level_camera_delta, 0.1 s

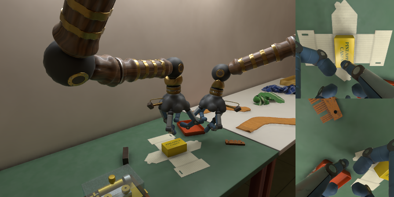R 267 439 817, -20 98 -3, -97 -21 -15, 14, tips 0 0 179, 35 0 132, 0 34 132, -34 0 132. L 97 394 727, 1 100 0, -93 1 36, 15, tips 0 0 179, 34 0 132, 0 -35 133, -34 0 132. Base. Camera 496, -2 31 95, 100 5 0

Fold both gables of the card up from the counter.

R495500497500500500500t500500500i500500500m500500501r500500500 L494502497500498499499i500500500m500500500r500500500 B500500500
